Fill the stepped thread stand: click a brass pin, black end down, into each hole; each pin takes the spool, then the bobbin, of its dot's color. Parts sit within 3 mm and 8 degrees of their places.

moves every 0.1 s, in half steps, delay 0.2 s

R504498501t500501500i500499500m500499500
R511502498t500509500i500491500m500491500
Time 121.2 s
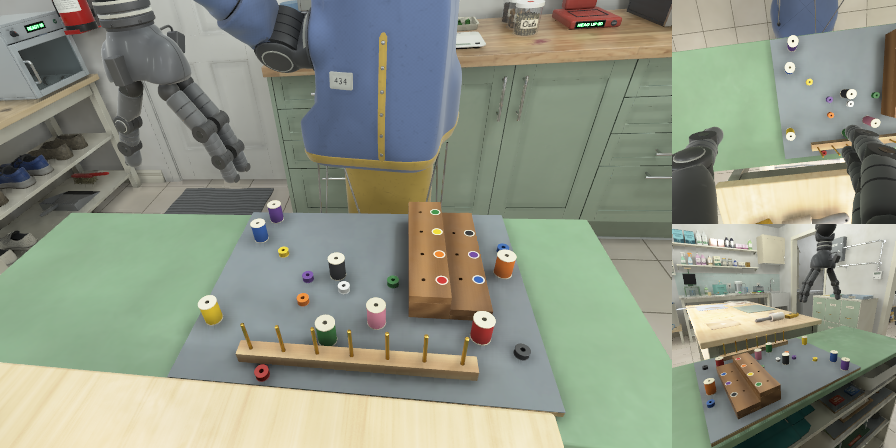C537 R439561373501600500594500467152t500408677i515590678m485590678e382457467

R522508490500498500500t500512500i500488500m500488500
R546514476500498498500t500511500i500489500m500489500
R569518463500498498500t500509499i500490499m500490499
R582522455500498498500t500507500i500489500m500489500e548510434
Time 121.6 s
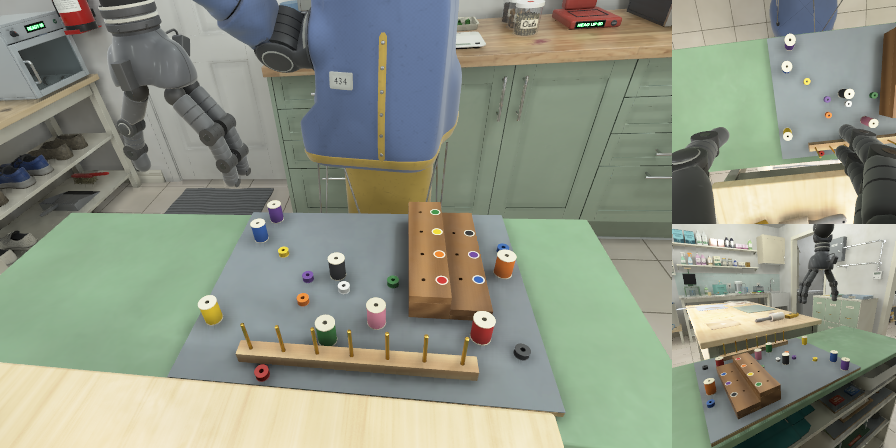C537 R444563370501600500595499468137t500419677i515579679m485579679e384458462

R591522451500496498500t500506500i500489500m500489500e556510432
R593524451500496498500t500506500i500489500m500489500e555518429
R593524451499498496500t500507500i500489500m500489500e555522429
R591524451499498496500t500507500i500489500m500489500e556524434
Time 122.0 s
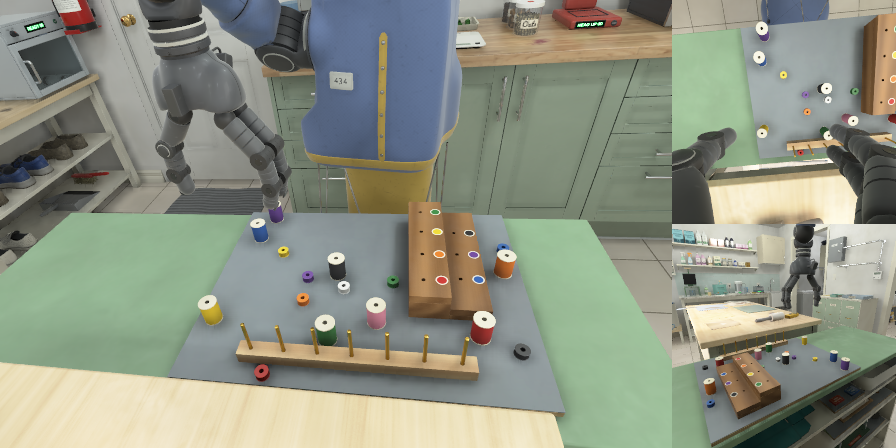C537 R462569359502600502595498470116t500428677i515566678m485566678e397460447

R589524451498496498500t500508500i500489500m500489500e560526435
R591526451498496498500t500508500i500489500m500489500e564528435
R594526449499498496500t500509500i500489500m500489500e567528438
R591524451499498496500t500509500i500488500m500488500
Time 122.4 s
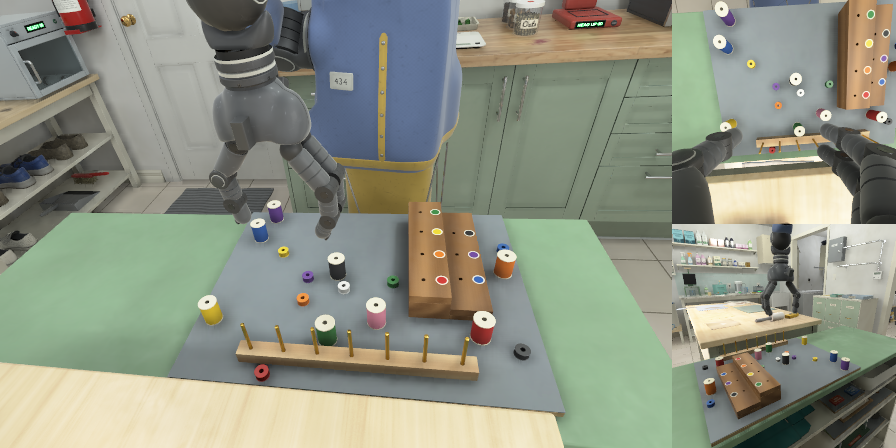C537 R482575347504600502596497472094t500437677i515553678m485553678e412465432

R591526451t500509500i500488500m500488500
R592526449498496498500t500509500i500488500m500488500
R594526449501496496500t500510500i500488500m500488500e582534447
R593524451t500511500i500487500m500487500e585534454
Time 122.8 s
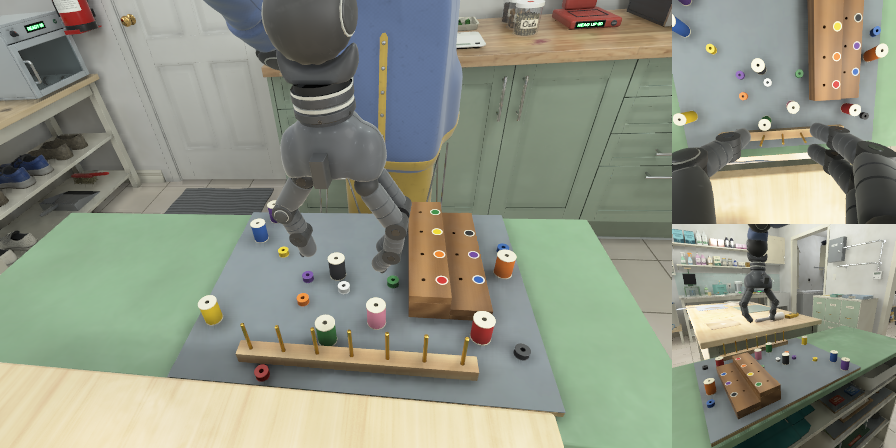C537 R502581336506600503597495474070t500447677i515540678m485540678e429471419

R591526451498498498500t500512500i500487500m500487500e586538456
R587526452498496498500t500512500i500487500m500487500e586542460
R580524457498496498500t500513500i500488500m500488500e578542465
R562524467498498498500t500513500i500494500m500494500e560536473
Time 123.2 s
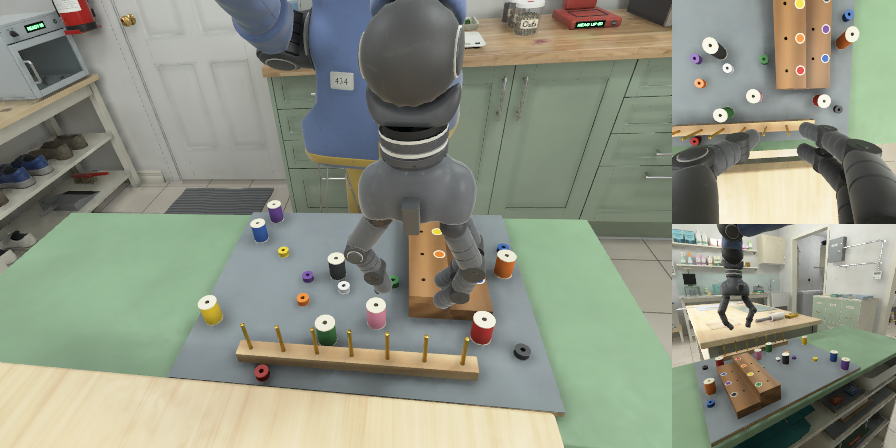C537 R522587324507600504597494477042t500461677i515525679m485525679e449479410

R541522478498498498500t500513500i500496500m500496500
R520520490t500513500
R507518497t500504499i500495499m500495499
R500512500t500510495i500490496m500490496
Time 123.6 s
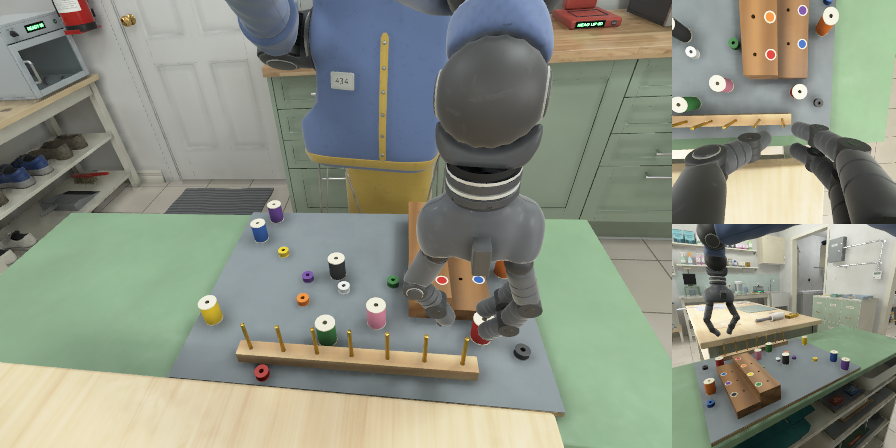C537 R532593319508600505597493478019t500476677i515518679m485518679e460485406

R500508502t500504499i500497499m500497499
Rt500502501i500503501m500503501
hold
Ri500504501m500504501
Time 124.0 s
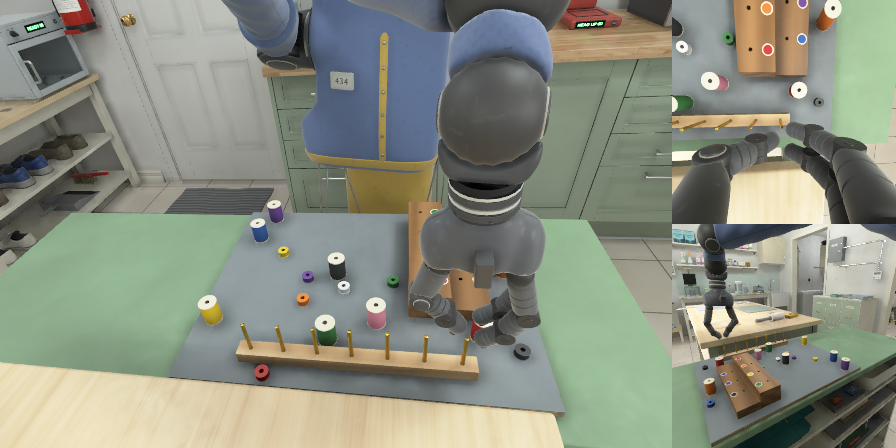C537 R532595318509600504597492478008t500483675i515513677m485513677e459486405

hold
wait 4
R501496504
hold
hold
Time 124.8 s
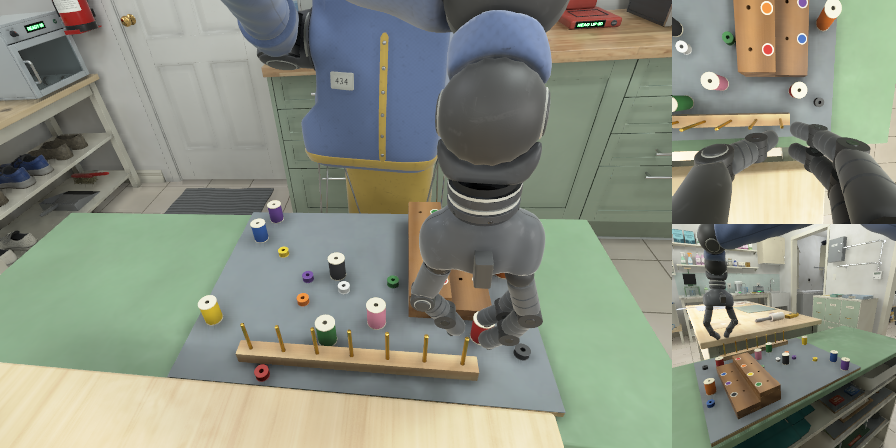C537 R532595319509600504597492478013t500481677i515517678m485517678e459486405

hold
R500516500
R498532498
R498538498500500498500
R500532500
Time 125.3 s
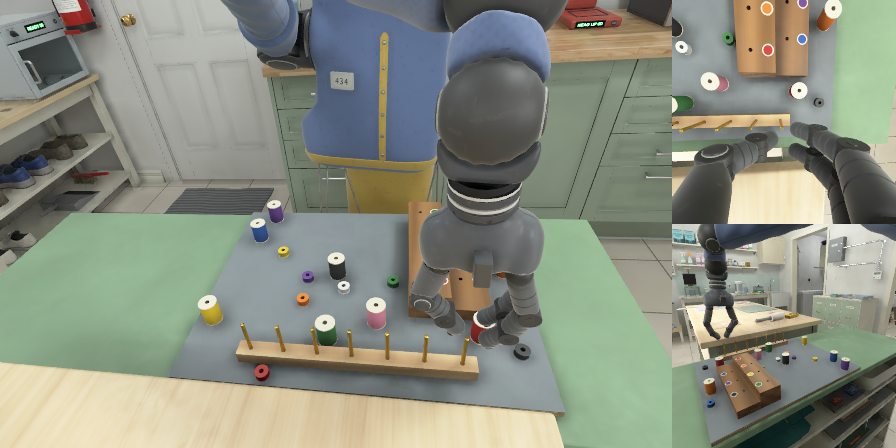C537 R532598319509600504597492478013t500481677i515517678m485517678e458488404

R501524504
R502514502
R502506502
hold
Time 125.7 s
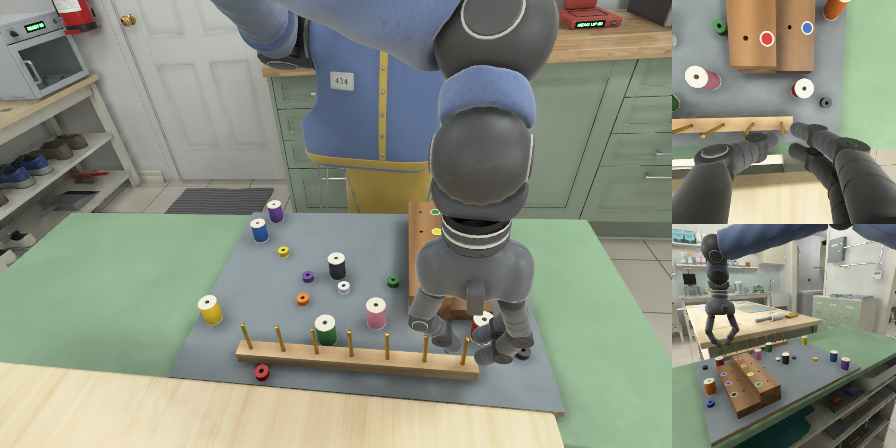C537 R532605318510599505597492478013t500481677i515517678m485517678e456492402

hold
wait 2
R500498500t500506500i500495500m500495500
hold
R500498500i500495500m500495500
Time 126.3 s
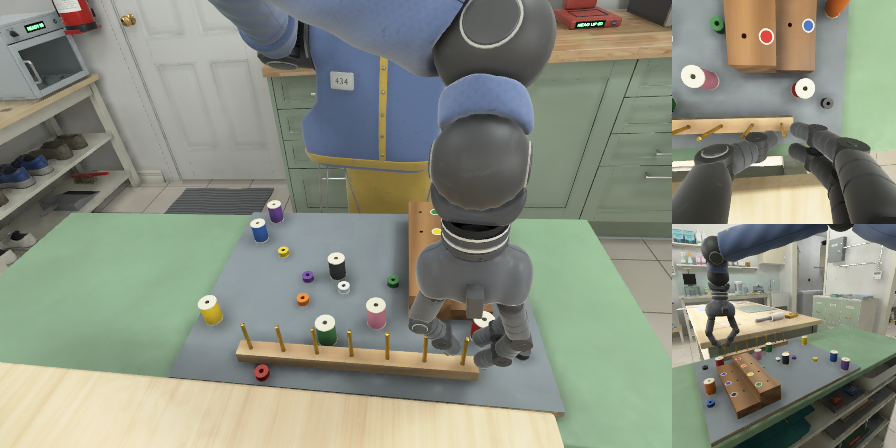C537 R532605318510599504597492478013t500481677i515517678m485517678e456492402

Rt500506500i500495500m500495500
Rt500505500i500495500m500495500
Rt500505500i500495500m500495500
Rt500502499i500498499m500498499
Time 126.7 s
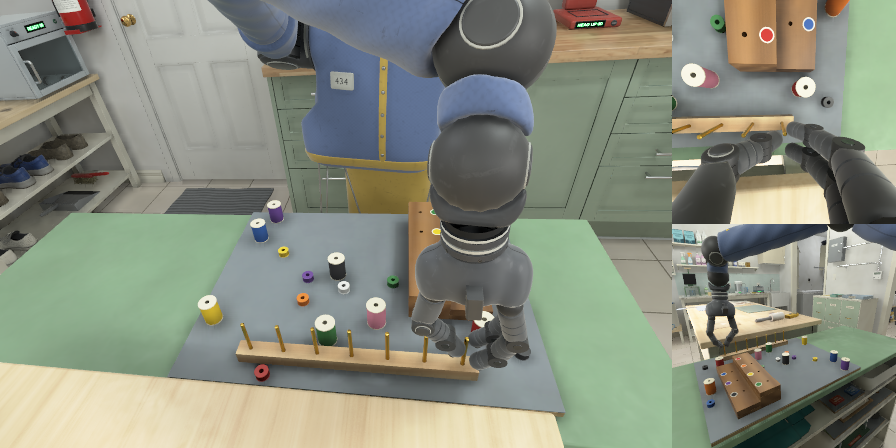C537 R531605318510599504597492478000t500488677i515511678m485511678e456492402

Rt500504497i500496498m500498498
Rt500503498i500497498m500499499
Rt500501500i500499500m500500501
Rt500498501i500501500m500502501
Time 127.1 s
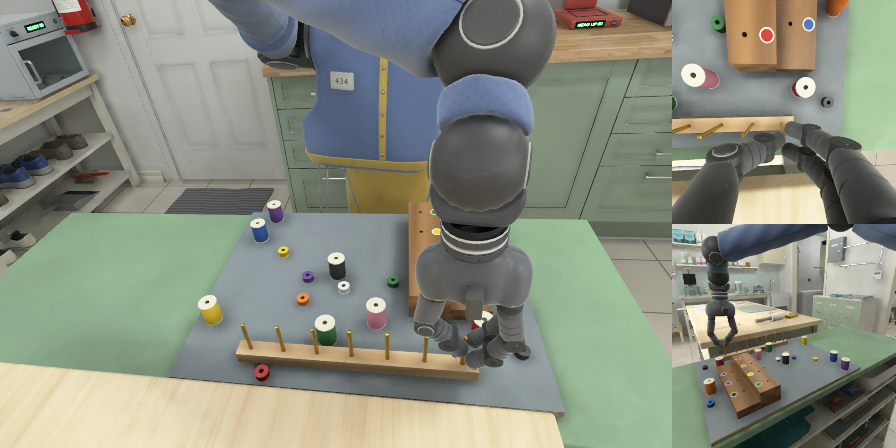C537 R531605318510599504597492478000t500491676i515509678m485507677e456492402

Rt500497501i500503501m500503501
Rt500496500i500504500m500505500
Rt500495500i500505500m500505500
Rt500493500i500506500m500507500
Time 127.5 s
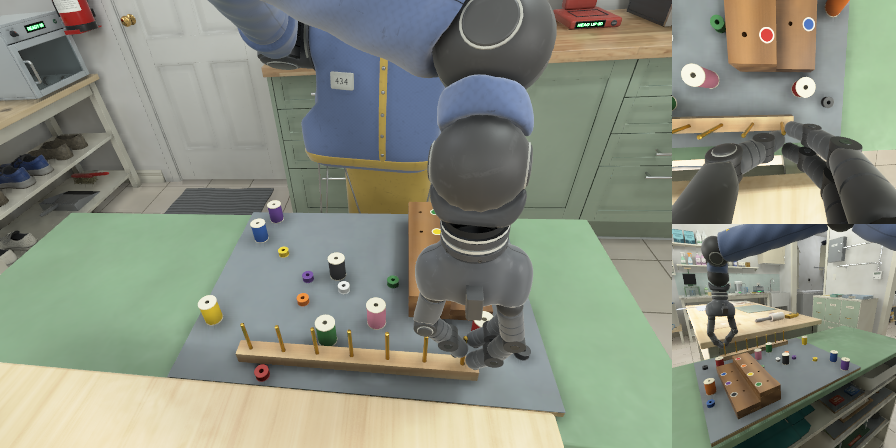C537 R531605318510599504597492478000t500489677i515511679m485509678e456492402

hold
hold
hold
Ri500500499
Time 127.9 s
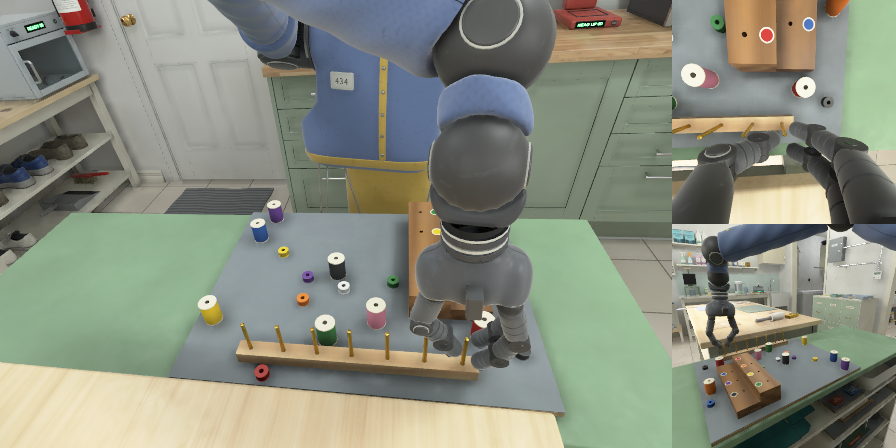C537 R531605318510599504597492478012t500482677i515517679m485516678e456492402

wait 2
R501498504t500506499i500495500m500495500
R499498506i500496500
Ri500496500m500495500
Rt500505500i500495500m500495500
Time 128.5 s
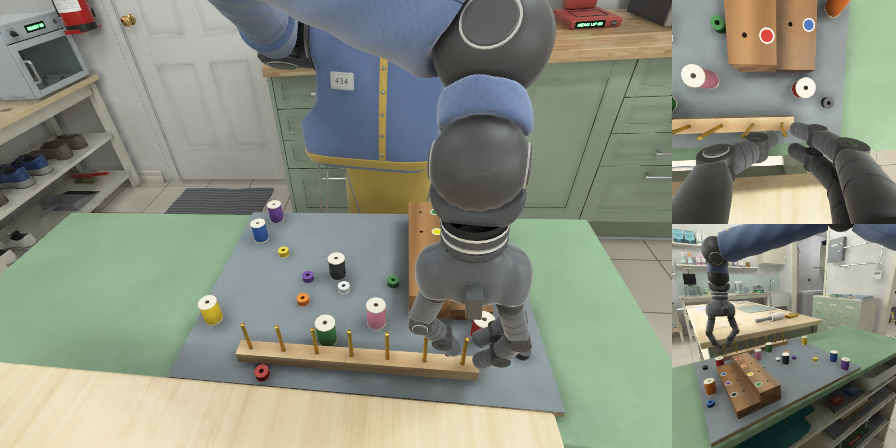C537 R531605318510599504597492478006t500485676i515514678m485514678e456492402

Rm500495500
Rt500504500i500496500m500495500
Rt500499500i500499500m500499500
Rt500502499i500498499m500499499
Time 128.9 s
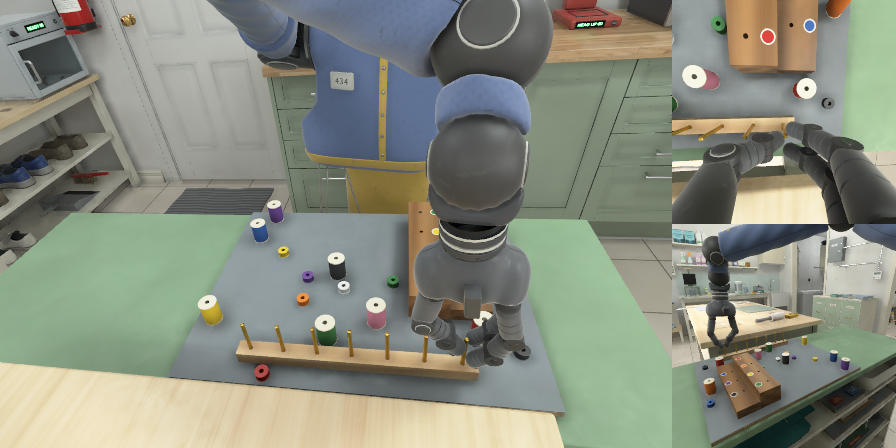C537 R531605318510599504597492478000t500490677i515511678m485508678e456492402

R502496502t500505498i500496498m500498498
R502490502
R502482502t500505498i500496498m500497499
R502468502e511484508
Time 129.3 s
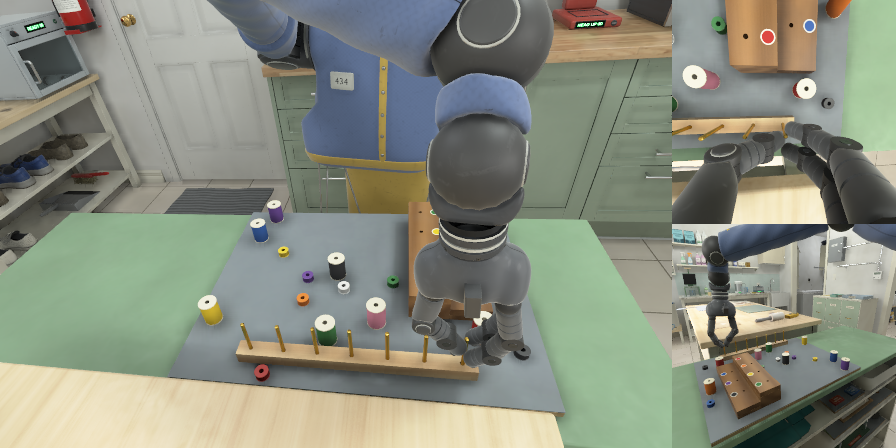C537 R531605318510599504597492478000t500491676i515510678m485506677e456492402

R502458502i500495498
R503460515
R506470530
R512476553500498502500
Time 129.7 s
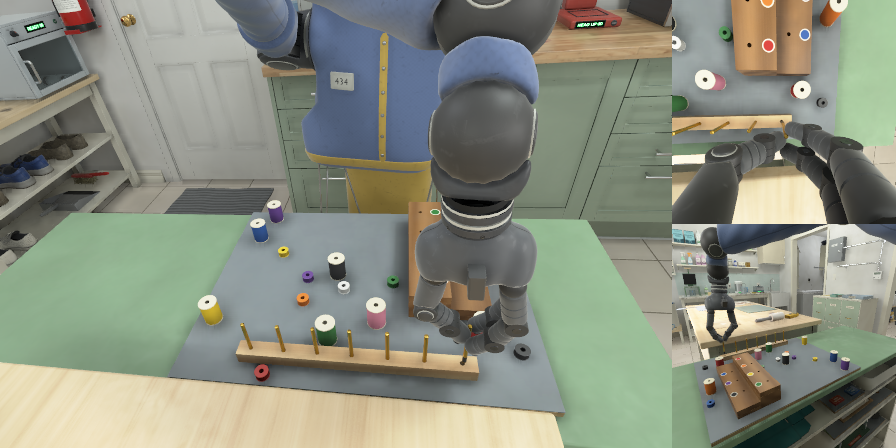C537 R532597320510599504597492478000t500491676i515510678m485506677e456487404

R517480577
R519484589500496500500e462476517
R518486593e462478517
R520488596e466484516
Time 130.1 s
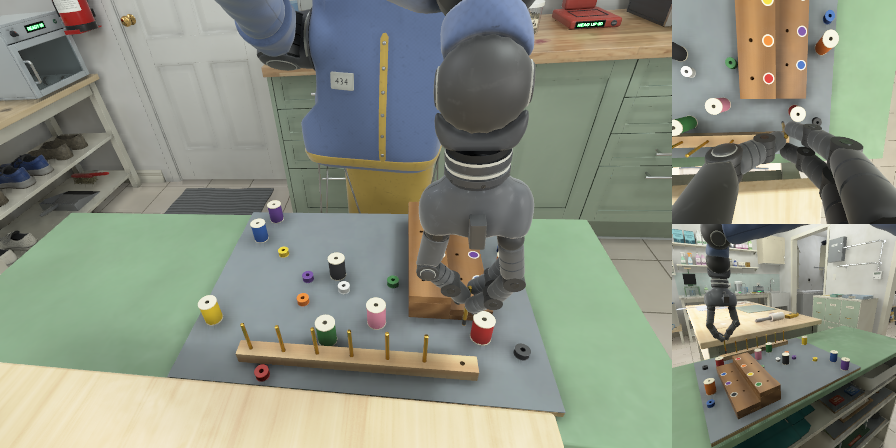C537 R535593335509600504598492480000t500491676i515510678m485506677e449481408

R520490594502498500500e469490512
R522490594502496500500e473490511
R520490594e478490510
R520490594502498500500e480492510
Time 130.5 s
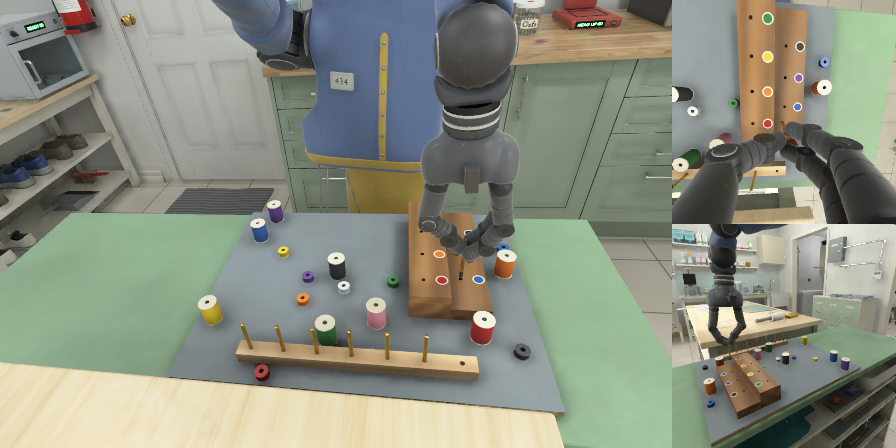C537 R539591355509600503598492482000t500491676i515510678m485506677e442477412

R520490592502496500500e482492509
R519494587e487494505
R517496577e491498504
R513500556502498500500e494502501
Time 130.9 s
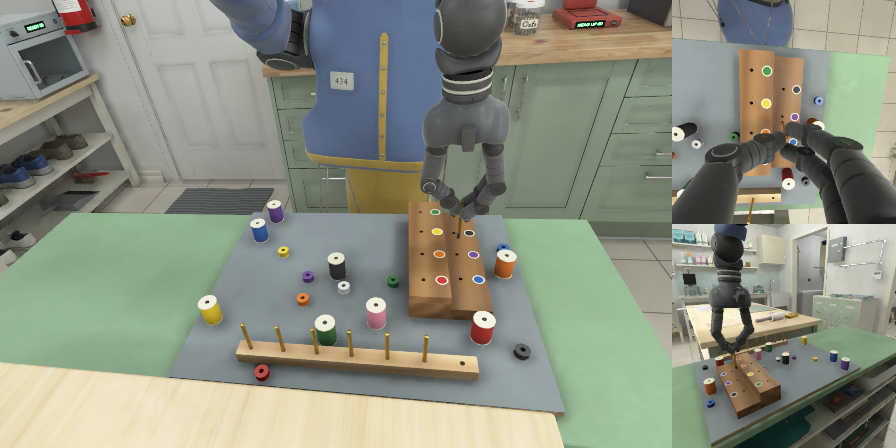C537 R543590375509600503598492484000t500491676i515510678m485506677e438474415

R509502535e496504497
R507508516502498498500e497508493
R505516505
R502512502502500500500
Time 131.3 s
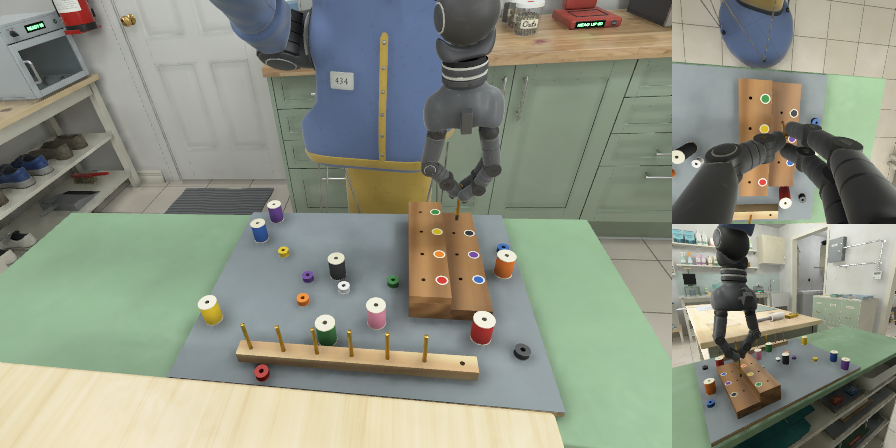C537 R545591384509600504599492485000t500491676i515510678m485506677e437474415

R502506500
R502500500
hold
hold
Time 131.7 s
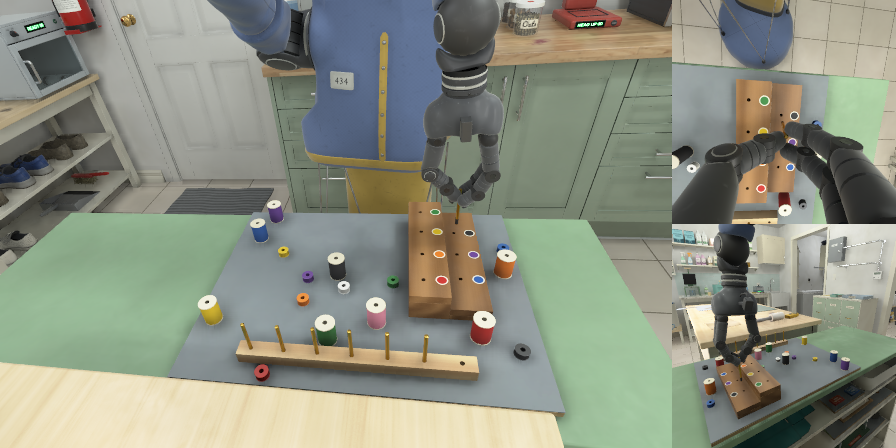C537 R545593384509600505599492485000t500491676i515510678m485506677e438475414

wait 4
R504498501
hold
hold
hold
R502512511
R501524516
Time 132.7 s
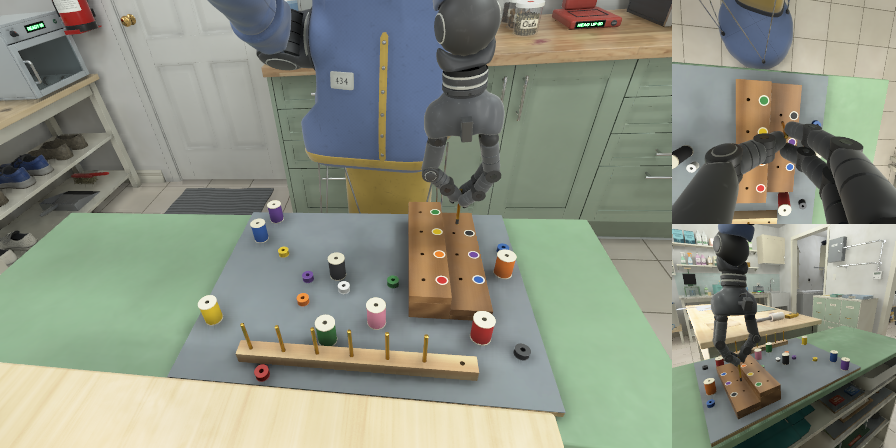C537 R546593384509600505599492485000t500491676i515510678m485506677e438475414

R502528511
R503524505
R502520502
R502512502
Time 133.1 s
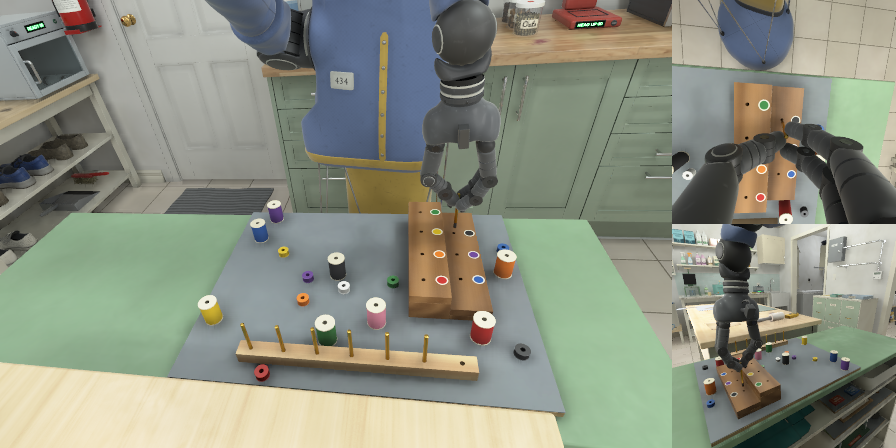C537 R546598386509600505599492485000t500491676i515510678m485506677e438479412

R502504502
hold
hold
R504502501t500507497i500492497m500496498
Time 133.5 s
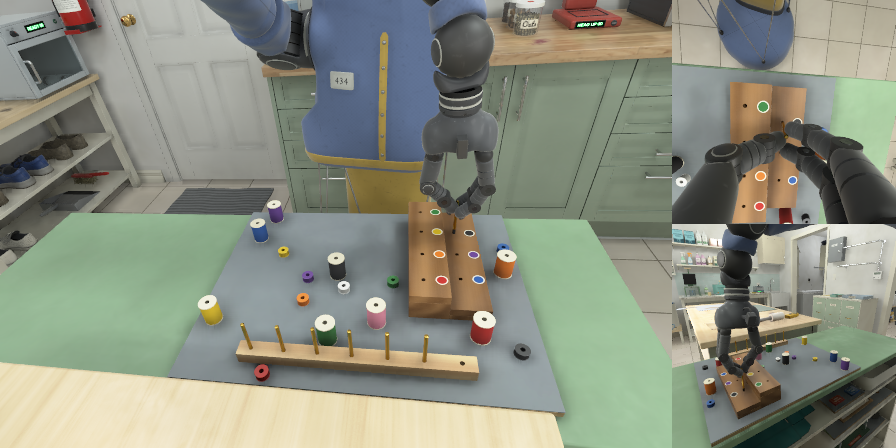C537 R545600386509600505599492485000t500491676i515510678m485506677e437480411

R504506501t500511495i500489496m500493497
hold
hold
hold
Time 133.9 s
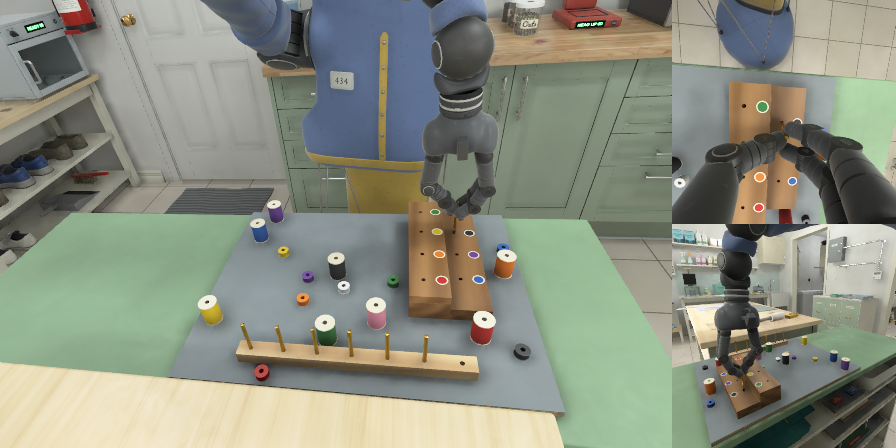C537 R546601386509600505599492485000t500492675i515509678m485504676e438480411

R502504502
R502506500500500502500
R504508501
R504508503
R502506502
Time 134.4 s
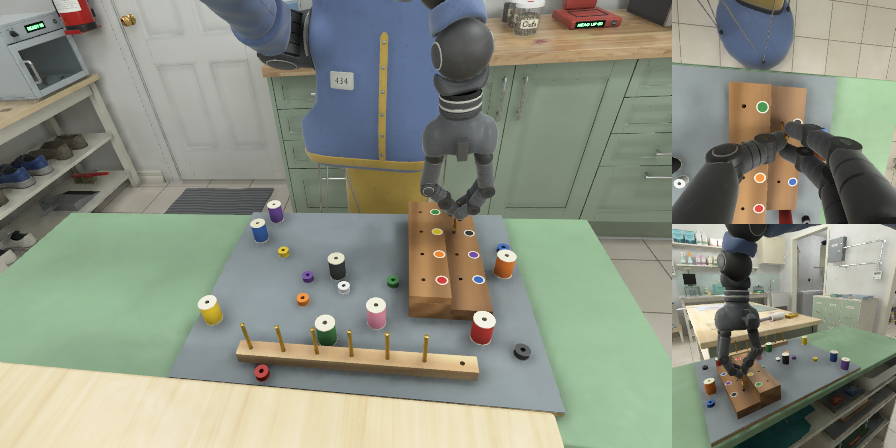C537 R546602386508600505599493485000t500493675i515509678m485504676e439481410

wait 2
Rt500507497i500492497m500495498
R502502500t500502499i500497499m500498499
R502500500t500499500i500501500m500501500
R502498502499500504500t500498500i500502500m500502500
R504492503499500514500t500497500i500503500m500504500e549474510
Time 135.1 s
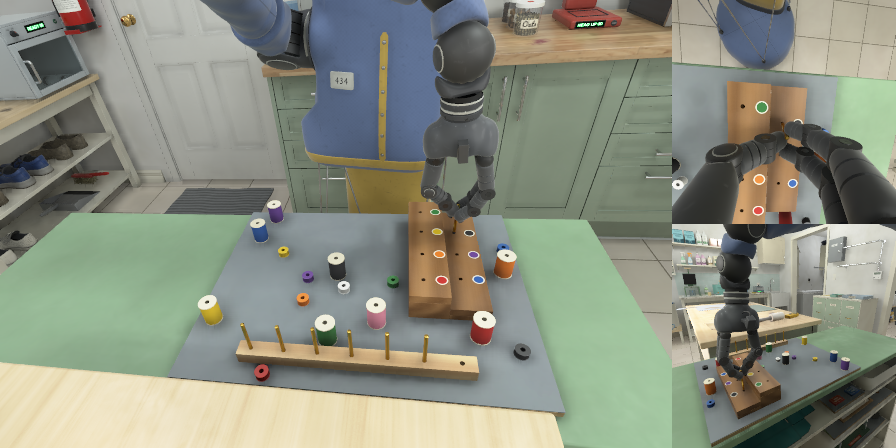C537 R546602386508600505599493485000t500492675i515510678m485504676e439481410

R508486502499500524500t500496500i500504500m500505500e591456516
R514480501499498535500t500492500i500507500m500509501
R516478501499498536500t500493501i500504500m500508501
R514482503500500531500m500507501
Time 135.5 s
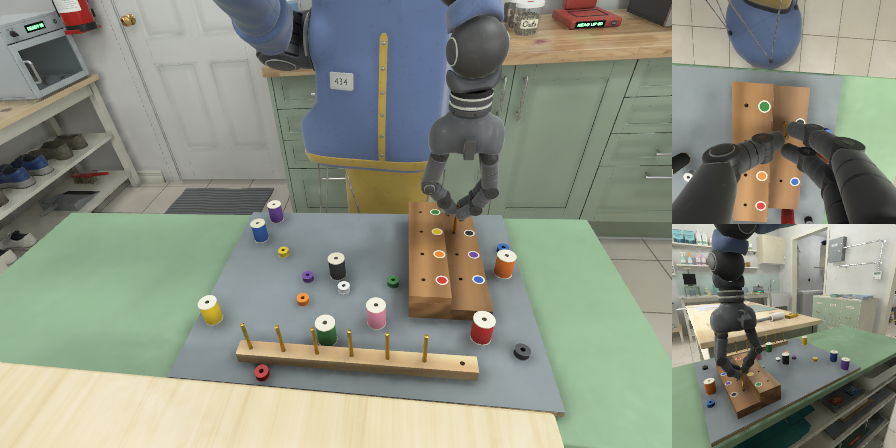C537 R546600386495600505599505485000t500488675i515514678m485508676e456473413

R510488502500500522500m500504501
hold
R500498502499500504500t500499500
hold
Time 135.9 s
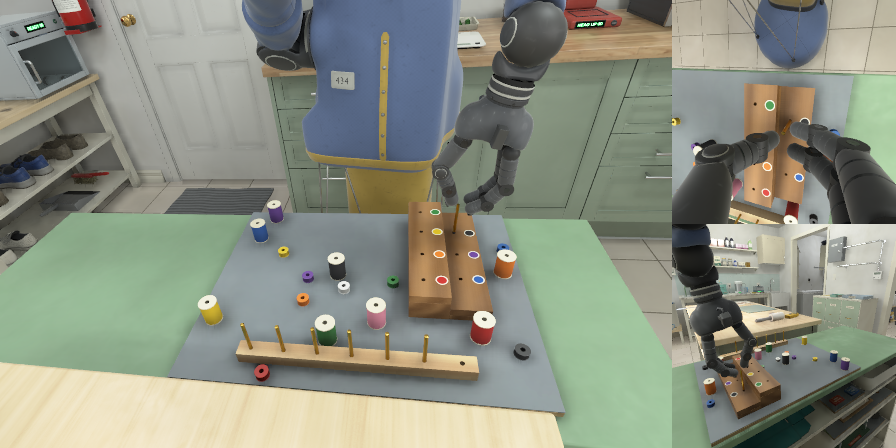C537 R548597386476597505596525486012t500482676i515517678m485516677e474468417

hold
hold
Re497508493
R502498500e489524482
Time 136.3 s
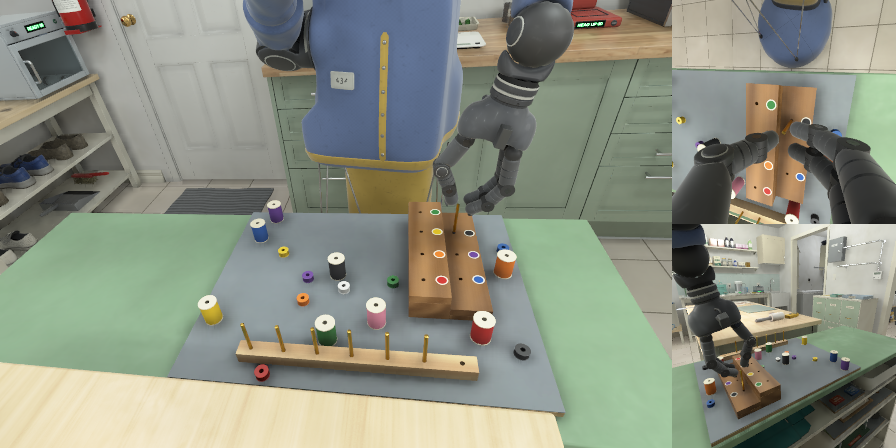C537 R548597386475597505596525486013t500482676i515517678m485516678e475468417

Re483536472
Re482542468
Re484542468
Re487540471
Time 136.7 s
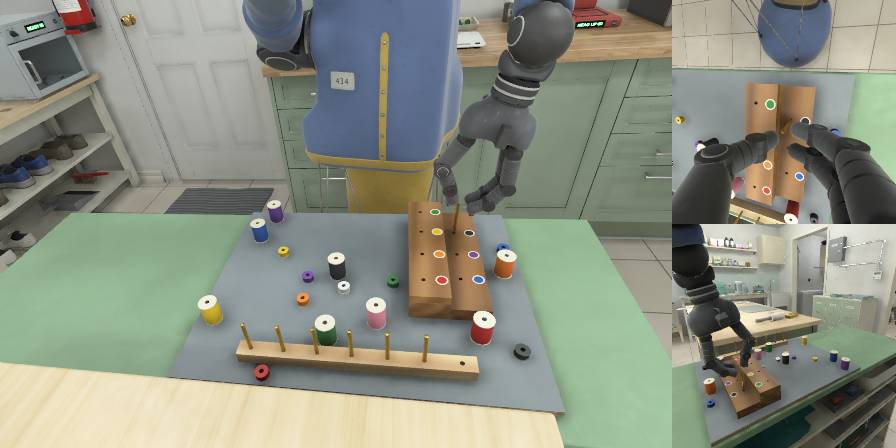C537 R548597385476597505596525485013t500482676i515517678m485516678e472474412

Re490534478
R503498505500500502500
R513498509499500504500
R518500510499500506500e539488510
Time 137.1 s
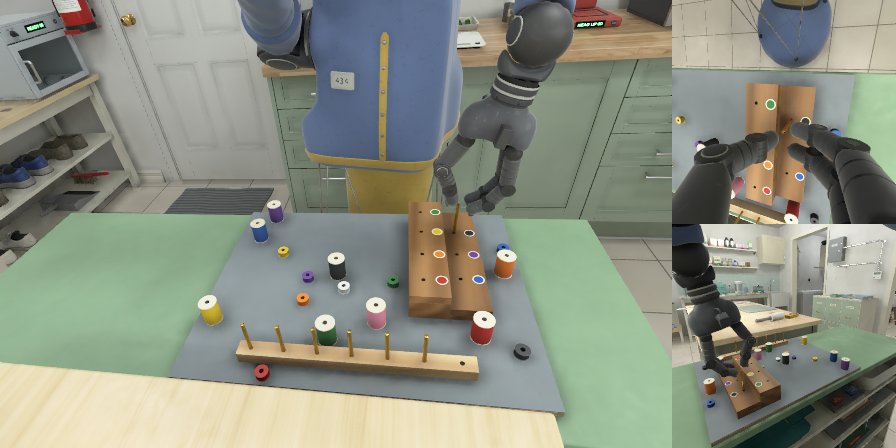C537 R548597386475597505596525485013t500482676i515517678m485516678e469481408

R519502508499500506500e545480517
R515502507499500506500e540484516
R507508505e521496506
R500510502
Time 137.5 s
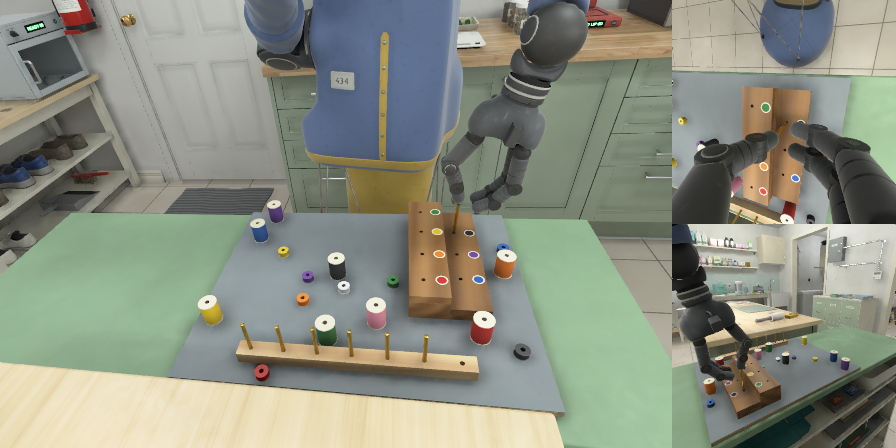C537 R552598387471596504594529485013t500482676i515517678m485516678e478477411

R498510500
R498512500
R498516500t500500501e491524484
R498516500e487528481
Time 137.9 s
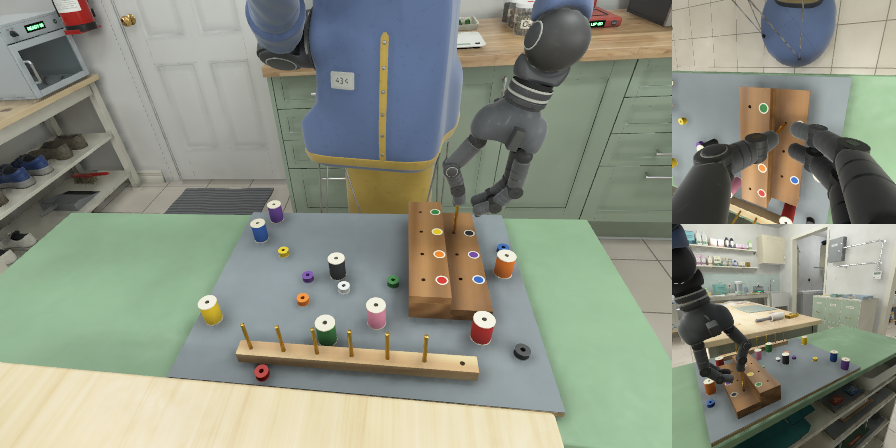C537 R552599387470595504594530485012t500482676i515517678m485516678e479478411

R498516500e492514490
R498516500t500501501e496500499
Rt500501501
hold
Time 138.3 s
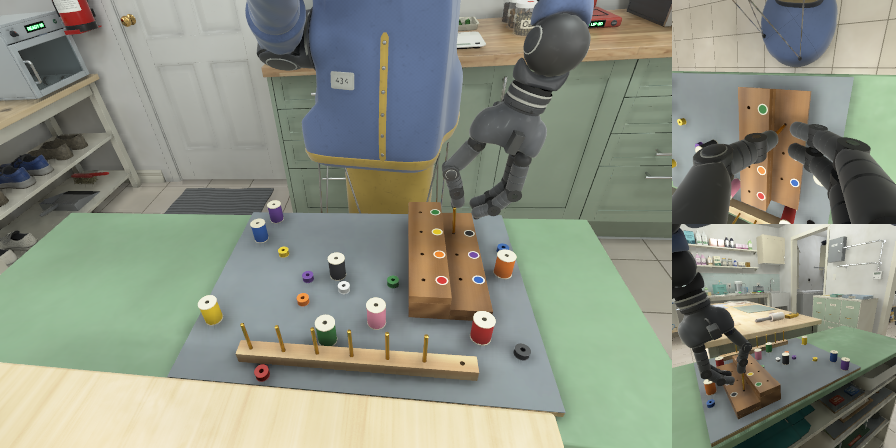C537 R552602387470595504594530485012t500482676i515517678m485516678e480479410

Rt500498501
hold
R500496502t500497501
R500490502
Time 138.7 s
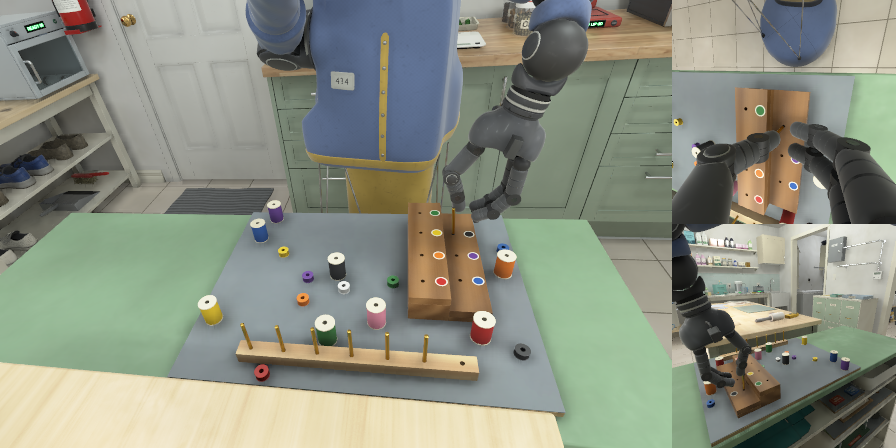C537 R551602387470595504594530485011t500484676i515517678m485516678e479479410

R500480500t500496501e498486510
R500466500e502466523
R498458502500500498500e495460525
R494462501500500490500e467462522
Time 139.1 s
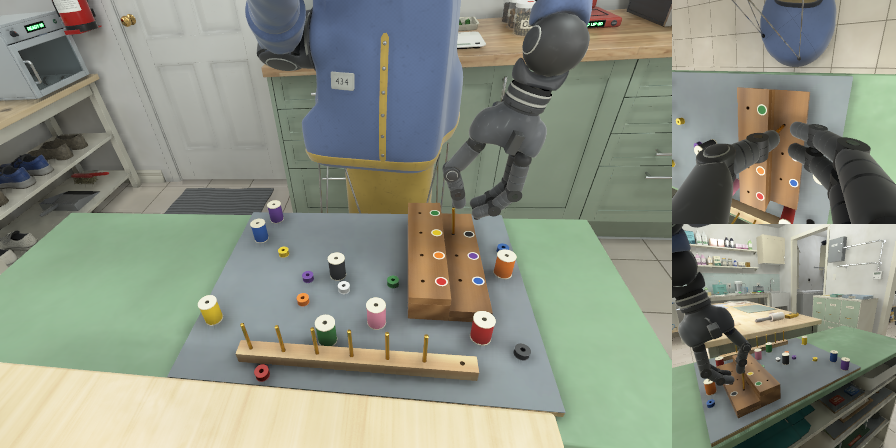C537 R552598387471596504594530485013t500482677i515517678m485516678e479475413

R490472498502500482500t500500499e437466520
R482476496501500474500t500501499e408476512
R480480496500500469500e380500496
R480486496500500467500t500501500e369524484
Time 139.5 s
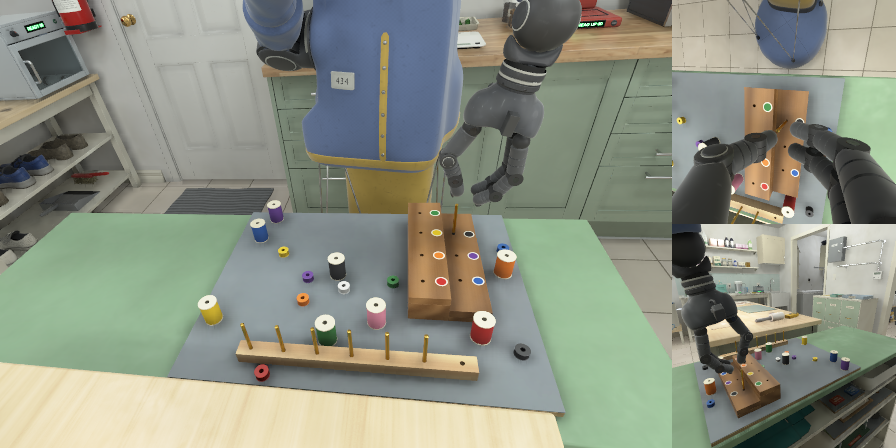C537 R550592386482598505597518485014t500480677i515517678m485516678e468468417

R480490496500502469500
R488494498501502474500
R494500499502500480500
R500510500
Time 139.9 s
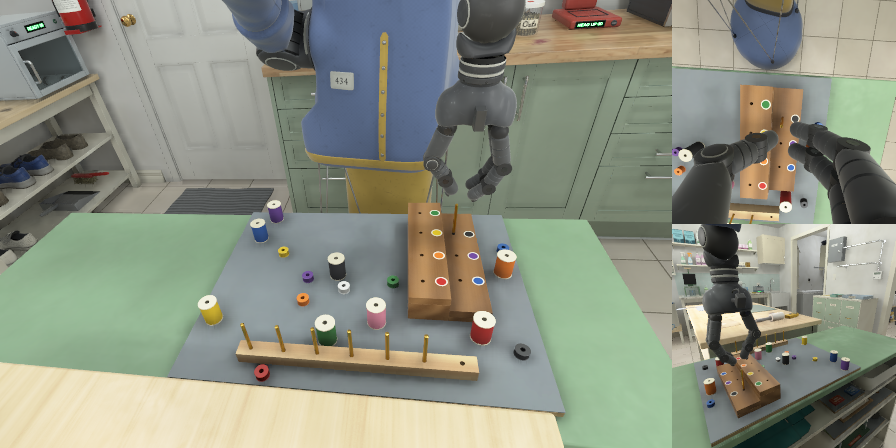C537 R546590385504600504599497484013t500481677i515517678m485516678e442473415

R502514500
R504510501
R502504502
hold
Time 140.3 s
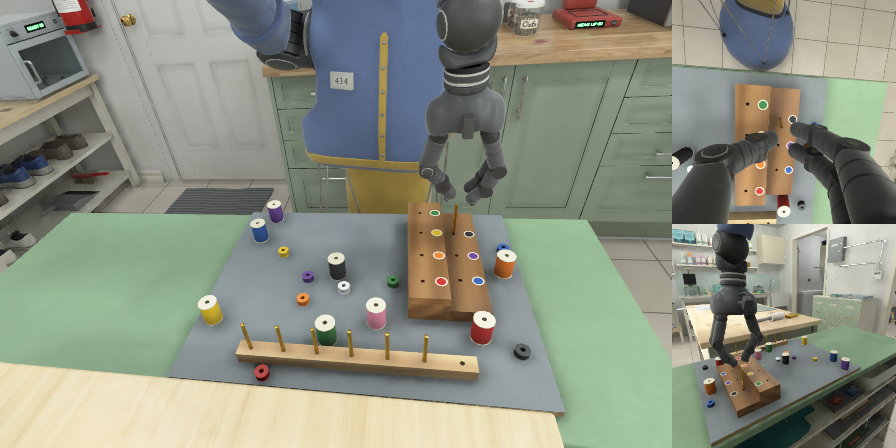C537 R546593385508600505599493485013t500481677i515517678m485516678e438477413

hold
hold
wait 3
Re492520488
Re487534481
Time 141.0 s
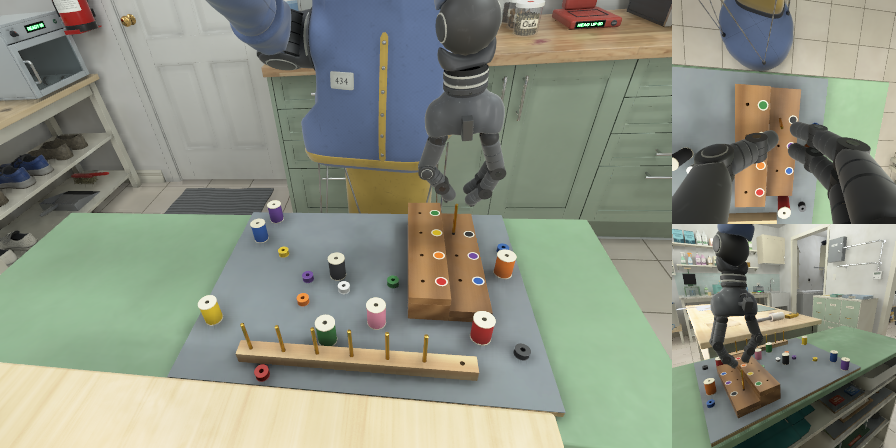C537 R546593385508600505599493485013t500481677i515517678m485516678e438477413

R502500500e488538479
Re490538478
R509502504498500508500e526504491
R520506504498500522500e591454512
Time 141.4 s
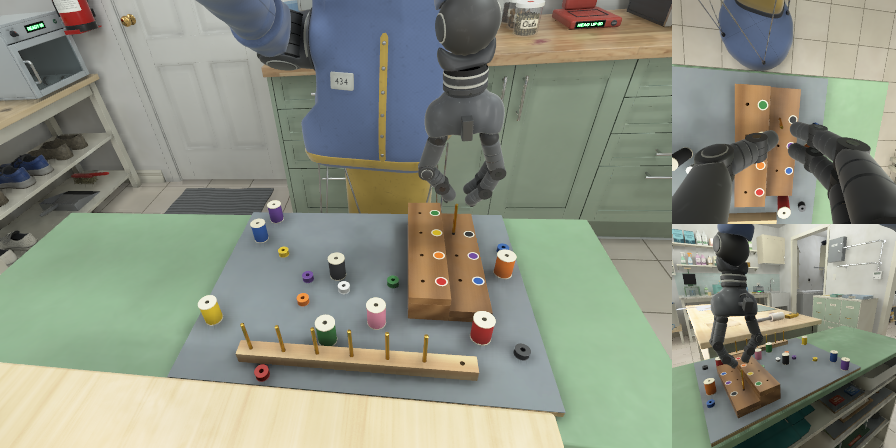C537 R546593385509599505599492485013t500481677i515517678m485516678e435484409

R527512507500500533500e639428528
R527514507499500535500e647440531
R518514504497500534500e633476516
R512514502498498532500e618508501
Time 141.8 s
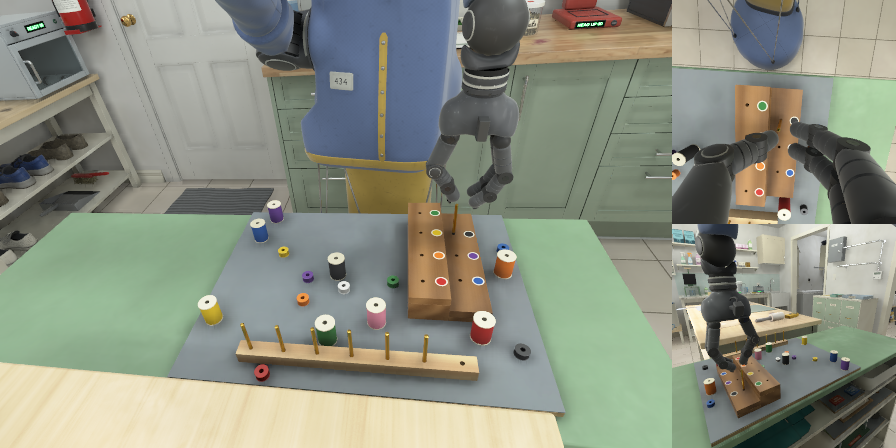C537 R550595386492600505598509485013t500481677i515517678m485516678e461472413

R508512502499500524500e585518495
R504512503500500512500
R500512502
R497512504
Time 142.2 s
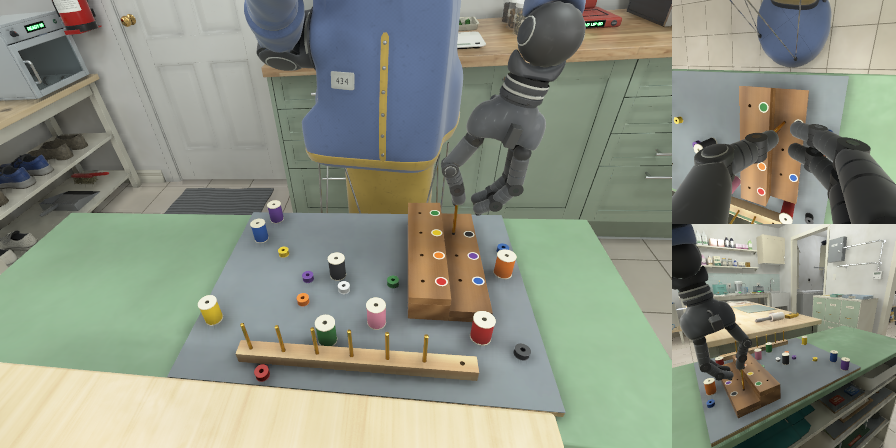C537 R552598386472596505595528485013t500481677i515517678m485517678e479474413

R499514504
R502516502e489526482
R500514500e488530479
R500514502
